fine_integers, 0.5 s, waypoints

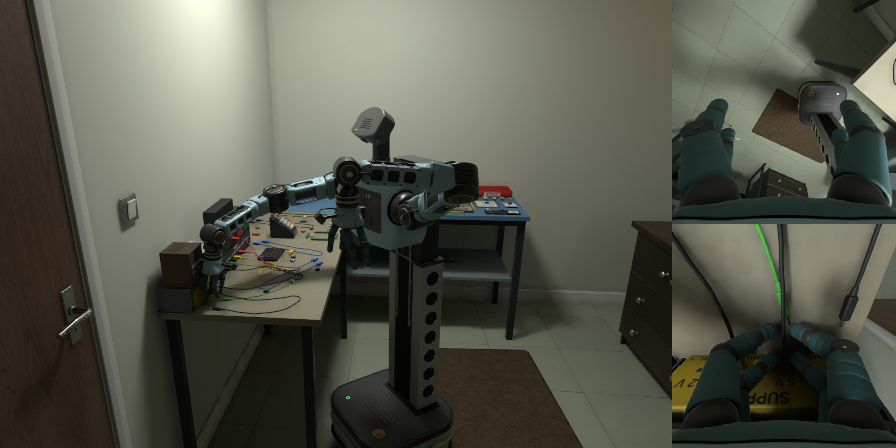R 640 -214 833, 7 -5 -100, 58 81 0, 13, tips 19 -15 131, 19 14 131, -19 14 131, -19 -14 131. L 412 367 1135, 0 0 -100, -1 -100 0, 112, tips 19 66 131, 19 -66 131, -19 -66 131, -19 66 131. Base. Camera 976 1369 1600, -44 -84 -31, -88 47 -1
64030,-21429,83346,9364,29163,-369,1251,1898,-1497,13124,1857,1373,13103,-1857,1443,13102,-1857,-1412,13122,41153,36723,113548,-31386,142,-21,11170,1858,6608,13105,1857,-6614,13101,-1857,-6614,13101,-1857,6610,13103,0,0,0

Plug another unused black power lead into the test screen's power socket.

60068,-21090,85714,6994,30098,-131,2654,1898,-2167,13114,1857,2202,13145,-1857,2134,13117,-1857,-2165,13107,41002,36780,113525,-31400,140,-24,11170,1858,6608,13105,1857,-6614,13101,-1857,-6614,13101,-1857,6610,13103,0,-2,0
